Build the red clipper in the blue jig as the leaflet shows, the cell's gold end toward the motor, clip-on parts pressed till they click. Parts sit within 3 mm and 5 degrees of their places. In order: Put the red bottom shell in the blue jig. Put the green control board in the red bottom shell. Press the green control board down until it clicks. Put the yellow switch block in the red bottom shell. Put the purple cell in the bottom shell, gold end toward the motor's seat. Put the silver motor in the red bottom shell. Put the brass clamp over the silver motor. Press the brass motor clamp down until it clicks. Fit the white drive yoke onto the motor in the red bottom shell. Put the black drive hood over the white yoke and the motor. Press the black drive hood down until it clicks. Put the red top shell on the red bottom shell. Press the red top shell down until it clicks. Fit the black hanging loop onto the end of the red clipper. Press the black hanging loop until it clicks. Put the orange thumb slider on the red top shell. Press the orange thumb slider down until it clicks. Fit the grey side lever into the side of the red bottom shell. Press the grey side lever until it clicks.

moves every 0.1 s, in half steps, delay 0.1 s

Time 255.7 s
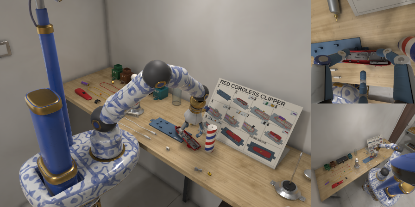C531 R546703516489598517515518403074t500455647i539522647m461523647e505597456

hold
R503514499497498505500
R506528499493498507500
R507534500
R502530501
R500516500500500500500
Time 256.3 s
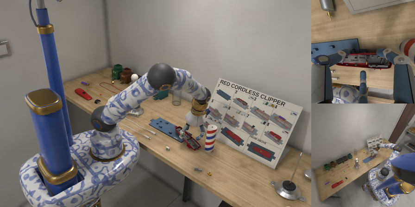C531 R547708516485598513515516402074t500455647i539522647m461523647e510601458

R500506500
hold
hold
R500500500t500503497i497498497m503499498
R500502500t500505495i496497495m504497496
Rt500505494i496497494m505497494
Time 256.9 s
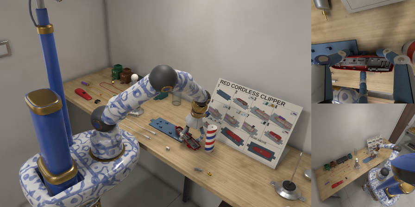C531 R547710516485598513515516402072t500456646i538522646m462522646e511602458

R500502500t500505494i496498494m504498494
Rt500505497i499500500m501499500
Rt500503501i495498501m505497501
Rt500505501i491496499m510494499
R500496500i490495498m511494498
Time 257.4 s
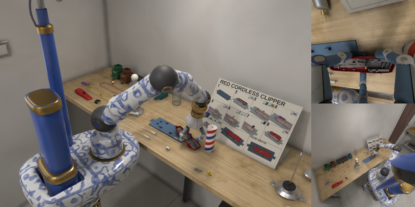C531 R547711516485598513515516402063t500463640i534519642m464521642e511602458

R500486500i492497498m511495497
R496474499
R478456497498498499500i492499498
R458446498498494496500
R435458516494490491500i492500498
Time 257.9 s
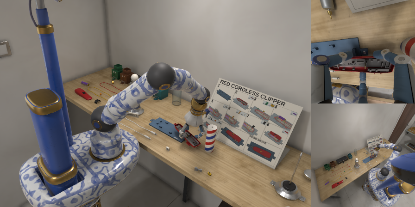C531 R545705515485598513516515402059t500464641i532516641m465519643e508599457

R426480541491486489500
R440494577489482488500
R463504601490480486500
R474522591491484489500i492500498
R478536565494490491500m510496497
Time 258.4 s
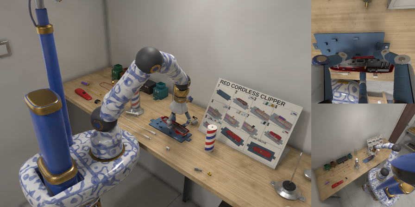C531 R530700529495600504530505405059t500464641i532517641m465519643e499589470

R486534531496494495500
R492526512
R499514502
hold
Ri492500499m511496498
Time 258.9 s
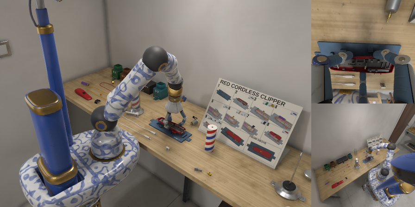C531 R527708538499600500535500406059t500464641i532517641m465520642e504593480

Rt500502500
hold
R500502500i492500498
R501504498m512496497
R501506498
R503506499
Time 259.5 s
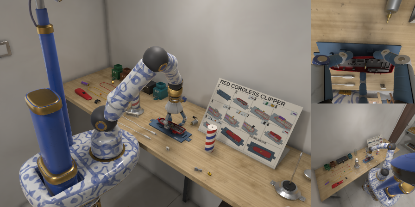C531 R527708538499600500535500406059t500464641i532518642m465520643e504593480

R503506499500502500500
R501506498
R498508499
R500508500
R500508500t500501499e512510496
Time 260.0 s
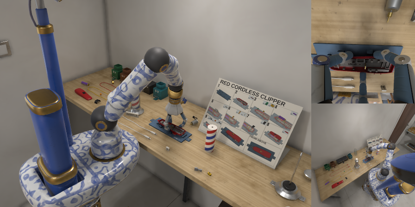C531 R527711538499600500535500406059t500464641i532518642m465520643e505594480

R500508500e515512493
R500508500m512497497e511510495
R500508500
hold
hold
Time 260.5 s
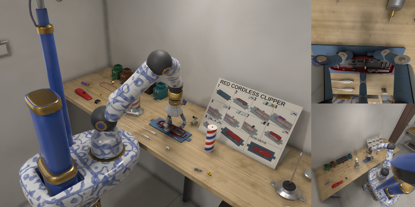C531 R527713538499600500535500406059t500464641i532518641m465520642e508596479

R500500500
Rt500501500
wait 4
Rt500501500i496500499m506498499
Rt500500499i499500500m501500500
Rt500499501i501500501m499500501
Rt500498503i501501503m499501503
Rt500497504i502502504m499501504
Rt500497504i502502504m499501503
Rm498501502
Rm498502502
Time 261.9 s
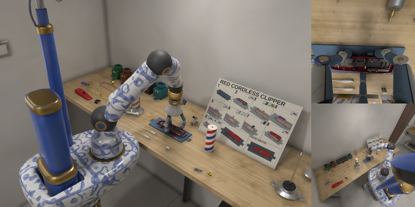C531 R527712538499600500535500406065t500460646i535519646m463521646e508596479

R500496500m497502501
R500482500m497502501
R500468500
R498464499t500499500m501500500
R500472500t500498500i501501500
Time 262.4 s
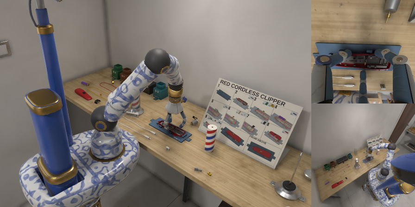C531 R527708538499600500535500406068t500460646i535520647m461523647e506594478

R500486500498500499500t500497500i502502500m501499499
hold
Ri502501500
hold
R501494503t500505494i496498493m505497493
R499480509500498500500t500509490i491495487m510495487
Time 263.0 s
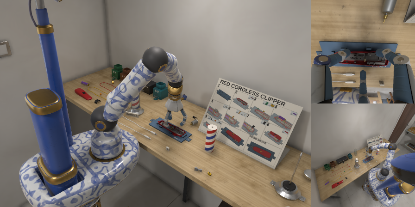C531 R527705538500600500535500406071t500457646i537521647m462522646e504593478

R494472530500492500500t500511488i490495488m510494488
R490476564500484500500t500510492i491495493m510495493
R480486600500476500500i491495497m509495498
R470494625500470500500t500504499i494497499m510495499
R461498635502466501500t500503499i495497499m505497499
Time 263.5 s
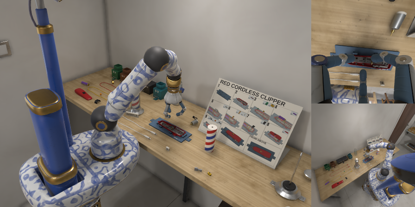C531 R525700551500600500545500411039t500472633i524514633m477514633e506595484

R453500633503464499500t500505500i495497500m504498500e531558586
R443500626503464499500t500507500e519558588
R437500617501464498500t500505500e507556589
R438500598501468498500t500501500i500499500e514564575
R447500570502474501500t500500499i497498498m503498498e537588549
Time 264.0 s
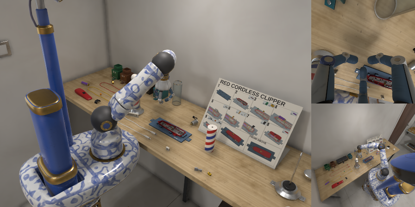C531 R511700585500600499571500430024t500479633i517510633m483510633e511609508

R456500550502480501500t500501500i500500499m500499500e556632536
R474500531503488499500t500502499i498499499m502498499e555654526
R494500513t500501501i501501501m499501501e532600510
Rt500501500e511536502
hold
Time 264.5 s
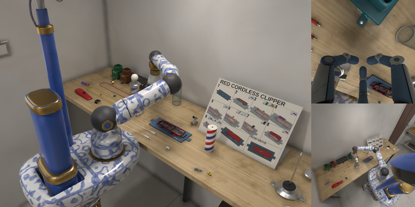C531 R501700598499600500582501442021t500480632i516509632m485509632e522639518

hold
hold
R507488486e503480485
R514472466500496500500e505452465
R522440425500488500500e509420424
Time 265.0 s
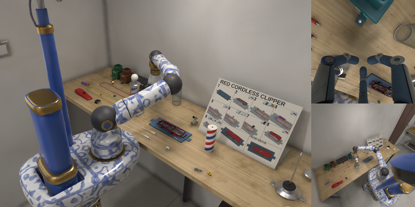C531 R502698595500600500582500442022t500481632i517510633m484510633e522638517

R524414390500482500500e515420389
R512396373500478500500e512434377
R494390375497474501500e501444382
R468396388497472501500e491452404
R443408403497472501500e486462428
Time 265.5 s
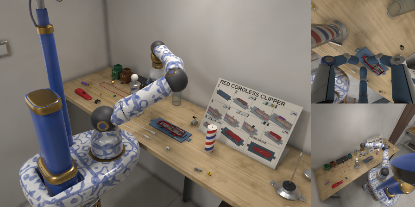C531 R504674567501600501591500459023t500481632i517510633m484510633e525619489

R421440421496472502500e487474452
R403470436496472502500e490482476
R389488450497472501500e489482498
R378496458497472501500e486480517
R382500467496474502500e484480530
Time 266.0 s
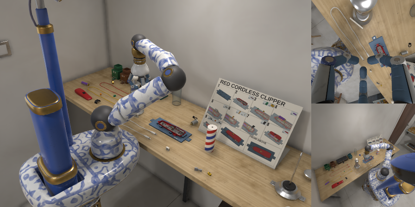C531 R480662548501600501599499484022t500481632i517510633m484510633e521611477

R397500473498480503500e483480535
R429500483499486502500e489486526
R461500490499492502500
hold
R496498499
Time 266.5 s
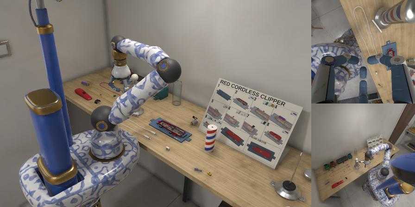C531 R461663543501600500600499498022t500481632i517510633m484510633e517606484

hold
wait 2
R502496501
R501490503502502501500
R501482506503504499500e486480485
R501472506504504498500e471464478
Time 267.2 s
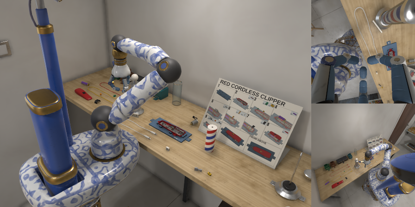C531 R461662543500600500600500497022t500481632i517510633m484510633e517606484

R499462509504506498500e462456474
R499452512505508496500e453452470
R496446517508508496500e439446468
R488442521508508496500e427440469
R480438525509506494500e413438475
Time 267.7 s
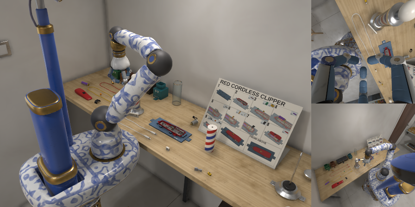C531 R461651546503600505600497491022t500481632i517510633m484510633e506594476

R474440531509506494500e401440481
R466442540507506493500e389444492
R457450548508504491500e380450505
R449460560508500491500e374460518
R445474569506498492500e371470536
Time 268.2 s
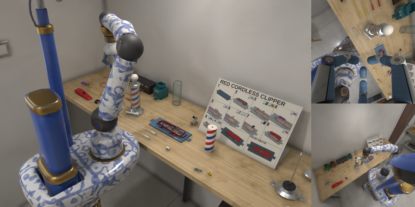C531 R453635556510599512599492485022t500481632i517510633m484510633e478579473

R440492580504496491500e373484554
R441512590503494492500
R447532599502494494500
R452552605498492496500e404524597
R460574608497492498500e422538607
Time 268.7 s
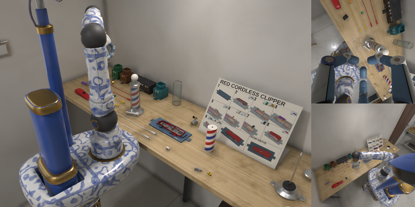C531 R438635578517597515598485488022t500481632i517510633m484510633e444576489

R471592609494490501500e439550611
R482604601493490503500e454558609
R491614595493492507500
R502620586493492510500
R510622574493494510500
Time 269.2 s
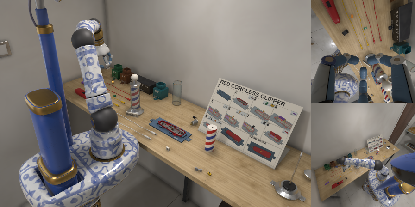C531 R430660606515598509599485497022t500481632i517510633m484510633e428590520

R514618561493494510500
R517610550495496511500
R519598540497498512500
R518586530498498511500e516552545
R515570520498498511500e511544534
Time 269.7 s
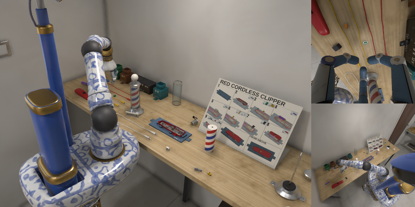C531 R434691622506600502600494502022t500481632i517510633m484510633e430610542

R511554515499500509500
R509536511
R507518505
hold
R500500500
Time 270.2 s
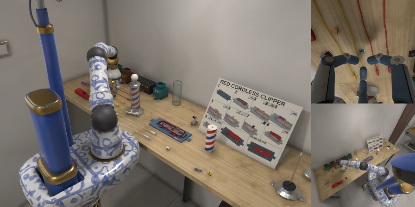C531 R436704626500600500600500503022t500481632i517510633m484510633e433618548

hold
hold
R499506497499494502500
R501520496499488502500
R502540494500482500500
R503552492500480500500
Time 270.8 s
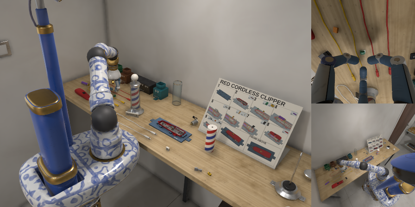C531 R436706625500600500600500507022t500481632i517510633m484510633e433619548

R502544494500486500500
R502528497500494500500
hold
R500502500
hold
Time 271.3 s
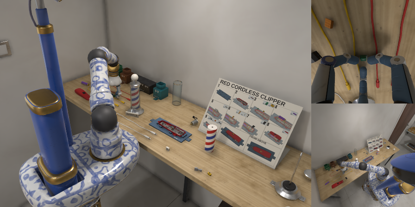C531 R437715624500600500599500517022t500481632i517510633m484510633e433621550

hold
Rt500503500i498498500m503498500
Rt500505500i496497500m504497500
Ri496497500m505497500
Rt500504500i495498500m504497500
Rt500499500i499500499m501499499
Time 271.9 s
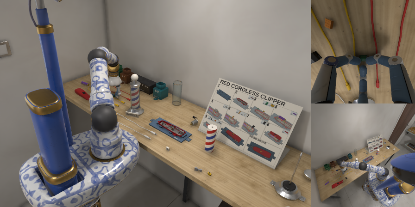C531 R437715624500600500599500517014t500485633i514508633m488507633e433621550

Rt500501498i496497497m503498497
R500498500
R500488500t500503499
R499472497t500504499
R498450489
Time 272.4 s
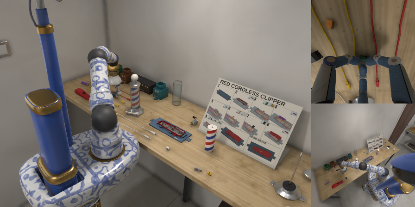C531 R437714624500600500599500517011t500485633i512508632m491505630e433621549

R496436473i498496498m501500500
R495446436500498500500
R492468398500496500500
R496486371
R502496359498496499500
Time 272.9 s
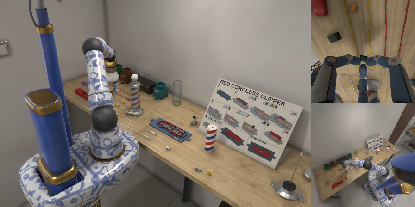C531 R436702608500600501598500519010t500485633i512509632m492505630e432604538

R513500361497496501500
R524500369497496501500i499495498
R536500380497496501500
R545500388498496499500
R558500401498496499500
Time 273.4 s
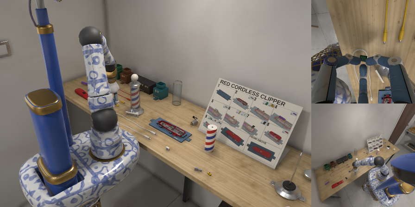C531 R442702573499600501597501522010t500485633i512508633m492505630e437585515

R568500411496496499500
R580500422496496499500
R590500433498496499500
R600500442498496499500
R610500452498496499500
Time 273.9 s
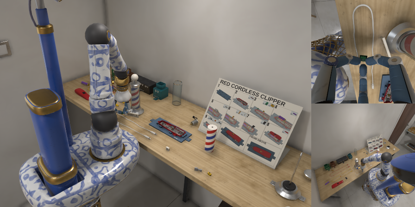C531 R462702552499600501597501526011t500485633i513508633m492505630e447578501

R624500464498496499500
R633500472498496499500e528510526
R642500483
R645504493498496499500
R628518500
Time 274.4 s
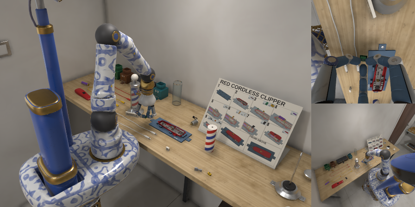C531 R496702544498600500596502529011t500485633i513508633m492505630e456579504

R599530505
R558532503
R525526503501498498500
R507514500
R503504499501500498500
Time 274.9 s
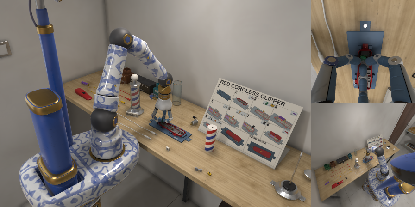C531 R514708545498600500595502531011t500485633i513508633m492505630e467586516

hold
R500500500
hold
R501500503498496499500
R501502506498494499500
R501502506498492499500
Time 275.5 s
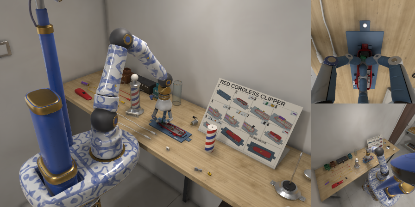C531 R514709545499600500595501532011t500485633i513508633m492505630e468587517

R501502506498492499500
R501504503
R499508502
R500506500
R500504500
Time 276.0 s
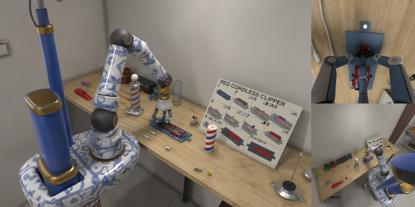C531 R514710546500600498593501536011t500485633i513508633m492505630e468588518

hold
R499500497
R499500497497500501500
R500502500496500502500
R501504503495500504500
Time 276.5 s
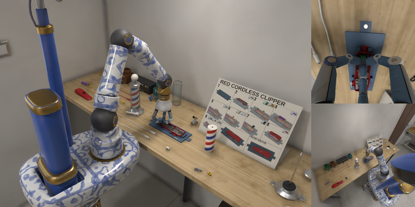C531 R514711546500600498593501536011t500485633i513508633m492505630e468588519

hold
R501502498499500502500
R500500500499500502500
R500500500
hold
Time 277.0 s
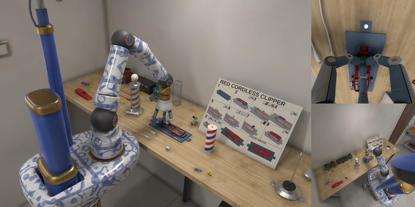C531 R514711546497600495593504536011t500485633i513508633m492505630e469589520

hold
R500500500500506500500
R500500500500512500500
hold
hold
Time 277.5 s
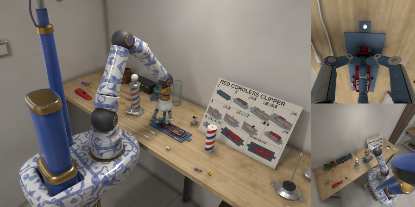C531 R514711546497600495595505532011t500485633i513508633m492505630e469589521

Rt500502498i498497499
Rt500501499i499499499
Rt500499500i501500500
Rt500498500i501501499m499501500
Rt500497500i502501500m498501500
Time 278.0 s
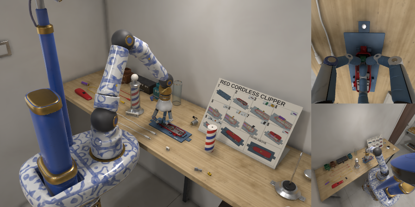C531 R514711546497600495595505531011t500485633i513508633m492505630e469589521

Ri502501500m495503501
Rm494503502
hold
R500498500
R500492500
